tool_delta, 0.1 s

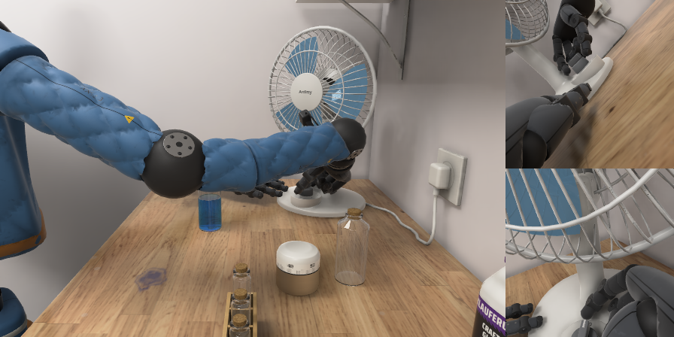R 127 244 799, -51 73 45, 72 8 69, 27, tips 17 17 124, 26 76 125, 6 44 75, -13 40 67. L -11 330 883, 40 91 7, -91 39 16, 27, tips 59 -103 74, 33 -141 99, 6 -153 101, -22 -144 97. Camera 1210, 0 24 97, 100 0 0

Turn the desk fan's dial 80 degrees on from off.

R500501500500500500500t500500500i500500500m500500500r500500501 L500503503498499500499t499500500i500498498m500501501r500500500
